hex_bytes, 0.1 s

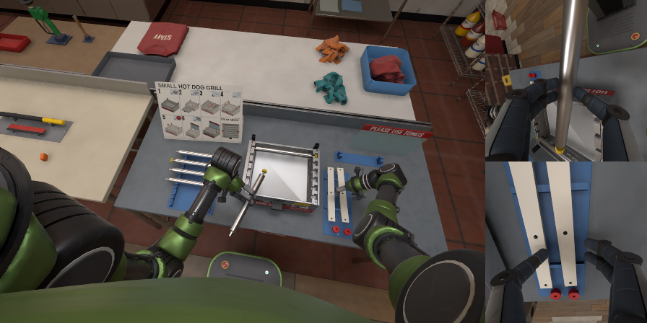R 468 956 332, 0 100 0, 99 0 -12, 53, tips 0 -36 145, 12 35 147, -12 35 147. L 18 812 260, 53 78 -33, -72 62 32, 19, tips 0 18 144, 12 -18 146, -12 -18 146. Base. Camera 1016, 0 88 47, 100 0 0

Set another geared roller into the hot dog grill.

8008008008008008009368008008008008008008008008007597C58557F78F5947F84800800800800800800800800800800800800
